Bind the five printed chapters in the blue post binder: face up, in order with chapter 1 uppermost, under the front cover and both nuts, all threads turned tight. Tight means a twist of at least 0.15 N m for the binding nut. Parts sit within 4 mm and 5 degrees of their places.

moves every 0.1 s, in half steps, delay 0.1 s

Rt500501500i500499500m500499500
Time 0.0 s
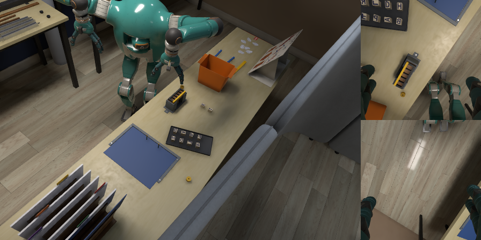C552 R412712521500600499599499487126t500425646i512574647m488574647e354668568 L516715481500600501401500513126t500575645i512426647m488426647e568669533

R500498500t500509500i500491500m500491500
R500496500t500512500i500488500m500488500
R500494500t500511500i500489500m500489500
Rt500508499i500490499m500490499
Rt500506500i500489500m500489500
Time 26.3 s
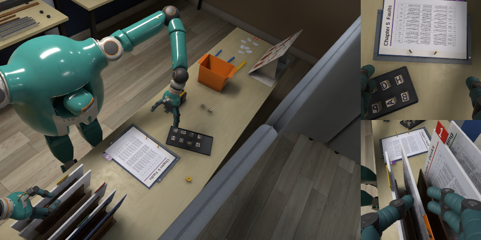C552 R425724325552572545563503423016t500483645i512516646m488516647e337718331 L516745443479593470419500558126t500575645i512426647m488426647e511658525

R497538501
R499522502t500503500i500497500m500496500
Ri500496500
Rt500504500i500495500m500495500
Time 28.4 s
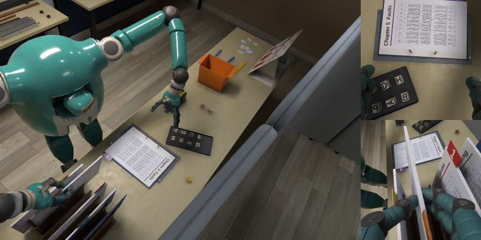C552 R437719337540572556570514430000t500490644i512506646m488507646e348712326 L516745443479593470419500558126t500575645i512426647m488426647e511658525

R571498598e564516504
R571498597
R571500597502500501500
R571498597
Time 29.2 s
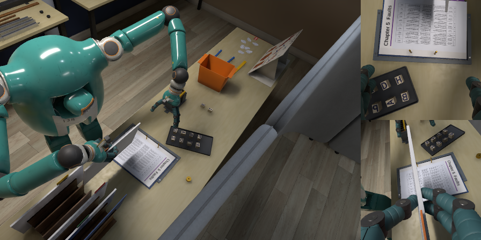C552 R467719381538572559571518432000t500490644i512506646m488507646e380717330 L516745443479593470419500558126t500575645i512426647m488426647e511658525

R553500558511528509500
R534500528515538511500
R514502502518544510500
R503506488519546511500
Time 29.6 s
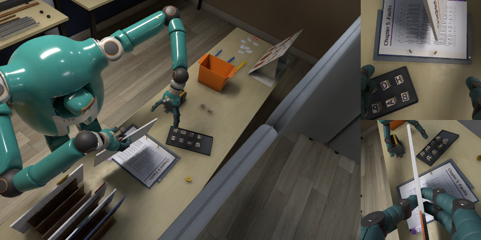C552 R477719391545570556554529421000t500490645i512506645m488507646e391717334 L516745443479593470419500558126t500575645i512426647m488426647e511658525

R497506488522546510500
R492510494525544509500
R482516501528542510500
R471522511532538507500
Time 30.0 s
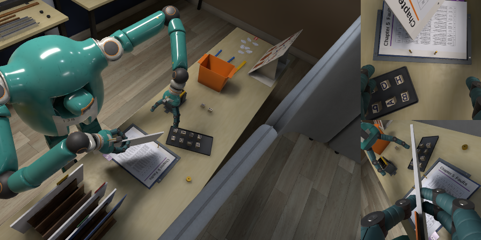C552 R476721389558564550523546414000t500489645i512505645m488507646e385723335 L516745443479593470419500558126t500575645i512426647m488426647e511658525

R465526520535536504500e444570534
R463532521539532502500e437586553
R466536518542528499500e426586564
R469540515543526497500t500531480i500480489m500477487
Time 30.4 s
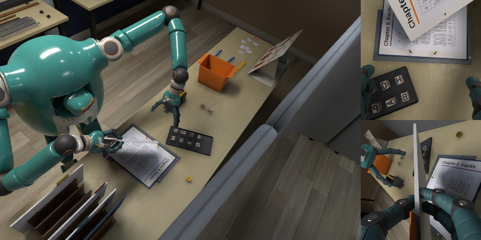C552 R469727393569552550501569427000t500489645i512505645m488507646e373738342 L516745443479593470419500558126t500575645i512426647m488426647e511658525

R473540512543526492500
R476542509543524491500
R480544506542522488500
R486544507541522485500
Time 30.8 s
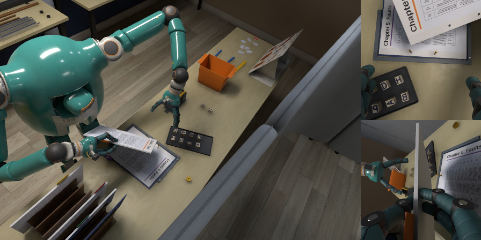C552 R464735395581532550494588454000t500489645i512504645m488507645e354753359 L516745443479593470419500558126t500575645i512426647m488426647e511658525

R495546507541524485500
R508548508539526485500
R523552508538528482500
R547558507533532479500i500482490m500477488
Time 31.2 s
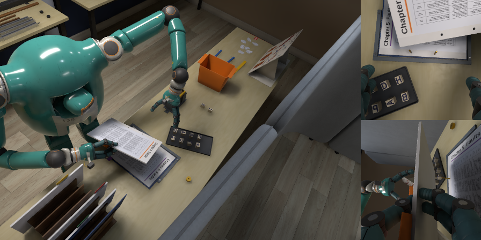C552 R465745395591509540498599483000t500489645i512504644m488507645e340761380 L516745443479593470419500558126t500575645i512426647m488426647e511658525

R564562508527534479500
R554558506518526484500
R531544498508514491500
R512522497502506495500
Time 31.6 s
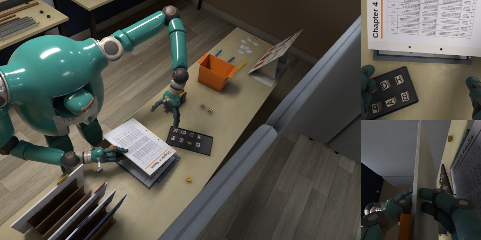C552 R476757395598492520509600500000t500488645i512504644m488507645e344765398 L516745443479593470419500558126t500575645i512426647m488426647e511658525

R503506499
Rt500532479i500483492
hold
hold
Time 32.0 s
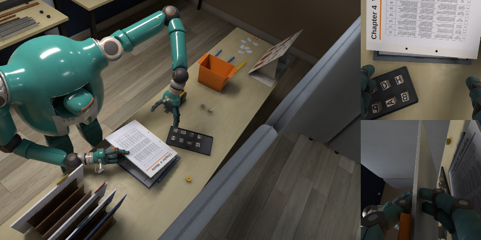C552 R477759395598490518510600499000t500489645i512504644m488507645e346765401 L516745443479593470419500558126t500575645i512426647m488426647e511658525

hold
R501508498502494496500
R499516493501490492500e511502500
R498514495501494492500
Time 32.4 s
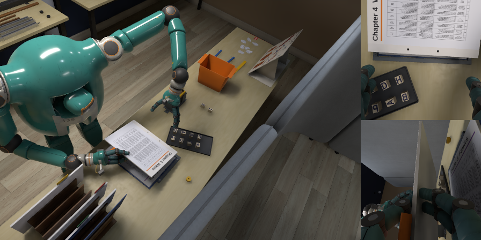C552 R477761395597489521511599500000t500489645i512504644m488507645e346766400 L516745443479593470419500558126t500575645i512426647m488426647e511658525

R499508497
hold
hold
hold
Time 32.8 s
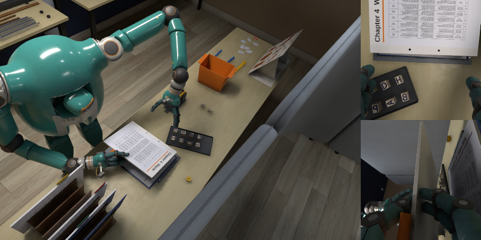C552 R477763394597487523513599500000t500489645i512504644m488507645e348766401 L516745443479593470419500558126t500575645i512426647m488426647e511658525

R502504501
R502508501
R500508500501502498500t500532478i500483492m500478489
R500506500
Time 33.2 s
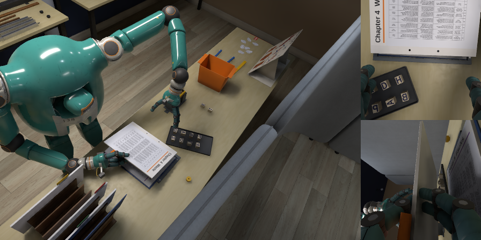C552 R477764394597487522513599500000t500489645i512504644m488507645e348766402 L516745443479593470419500558126t500575645i512426647m488426647e511658525

R500506500
R500506500500500500500
R500506500497500501500
R500506500497500501500
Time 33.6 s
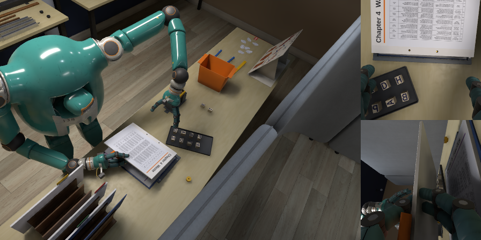C552 R477766394597488522513599499000t500489645i512504644m488507645e348766403 L516745443479593470419500558126t500575645i512426647m488426647e511658525

hold
Rt500533477i500484493
hold
hold
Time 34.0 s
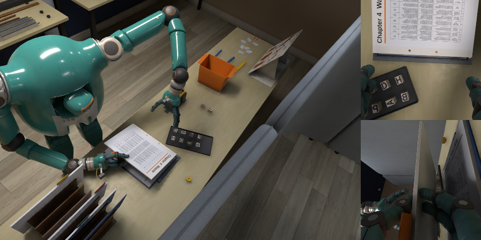C552 R477767394597489522512599497000t500489645i512505645m488507645e348766403 L516745443479593470419500558126t500575645i512426647m488426647e511658525

R502498501499500513500t500526484i500487494m500483492
R502498501497502523500t500509496i500495499m500494498e478492429
R498498499497502523500t500499500i500501500m500501500e484492441
R500504500499504523500t500498500i500502500m500502500
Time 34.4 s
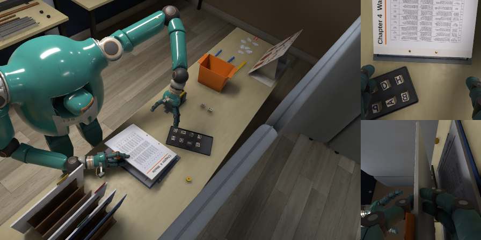C552 R477767394598500521501600495001t500489645i512506645m488508646e346765395 L516745443479593470419500558126t500575645i512426647m488426647e511658525

R504514502499504528500t500496500i500502499m500502499
R504522502499506532500t500496500i500502499m500502499
R503528499497506536500t500498500
R503530497497506538500i500501500
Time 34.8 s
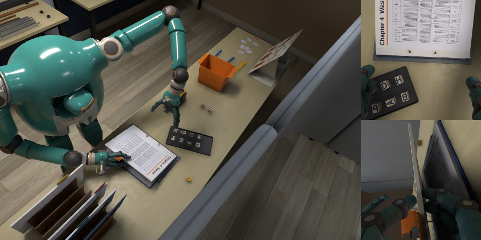C552 R478770394596520518480598494009t500485645i512510645m488512646e347766400 L516745443479593470419500558126t500575645i512426647m488426647e511658525

R503528497497506536500t500499500i500502500m500501500
R481520503497504527500t500498500i500506500m500503500
R451508511498502514500i500507501m500504501
R428506514499500508500m500505501
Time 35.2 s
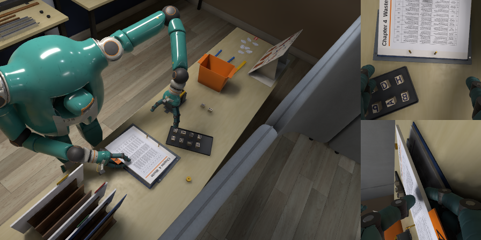C552 R475775394590541514459591493013t500483645i512514645m488513646e354766410 L517745443479593470419500558126t500575645i512426647m488426647e511658525

R418506517499500508500t500499500i500502501m500507501
R423506517m500506501e427486516
R431506518499498506500m500506501
R447496516m500508502
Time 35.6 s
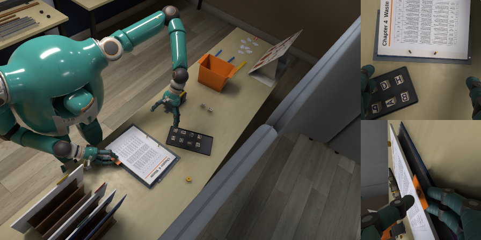C552 R459776397588545513455589493016t500482645i512517646m488513645e340764415 L516745443479593470419500558126t500575645i512426647m488426647e511658525

R470480513499498502500t500499500i500501500m500510502
R504454515492492499500m500505501
R535438520485484495500m500499500
R557418518478474495500m500497499
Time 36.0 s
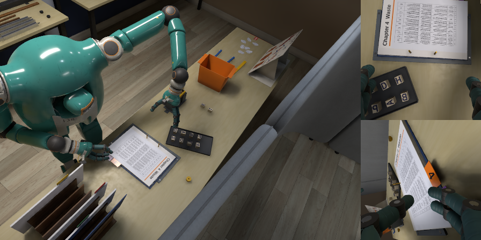C552 R456769401587547515454588487021t500481645i512518647m488522647e335763417 L516745443479593470419500558126t500575645i512426647m488426647e511658525

R568400510472468494500e608520416
R571392492473468492500i500499500e625510393
R569392471473468492500m500499500e634492384
R563396451475470493500e630472378
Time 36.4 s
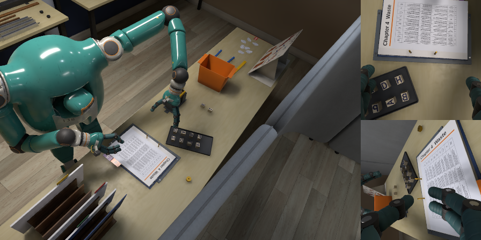C552 R470748402585547525465585461020t500481645i512518647m488519646e357766401 L516745443479593470419500558126t500575645i512426647m488426647e511658525

R556398433475472493500
R542402418475472493500
R530404411475470493500
R519408406475470493500
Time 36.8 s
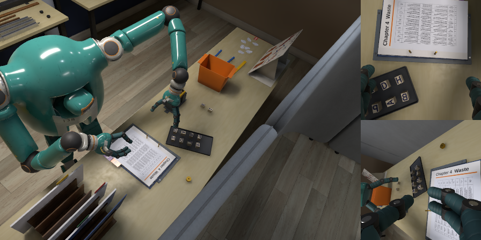C552 R480726388580549534480576438019t500481645i512518647m488518647e382757375 L516745443479593470419500558126t500575645i512426647m488426647e511658525

R507408403473470492500
R496414398471468492500
R487422394471466492500
R476438389470464494500
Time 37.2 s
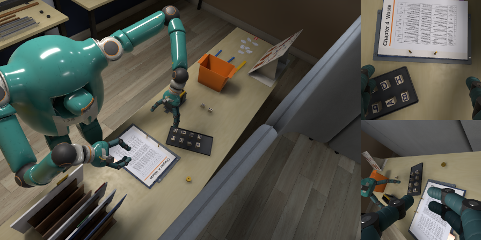C552 R481708366574553541500561420019t500481645i512518647m488518647e392739352 L516745443479593470419500558126t500575645i512426647m488426647e511658525

R467454385468462493500
R458472381466462492500e461420429
R450488380466464492500e441420431
R445504382466464492500e436424442
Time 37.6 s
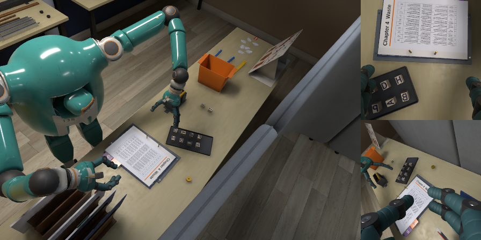C552 R473699341565560546527539412019t500481645i512518647m488518647e389721335 L516745443479593470419500558126t500575645i512426647m488426647e511658525

R440516387466464492500e443434456
R439530390466462492500e447442466
R436540396468462493500e460452476
R446540418473470492500e470466485
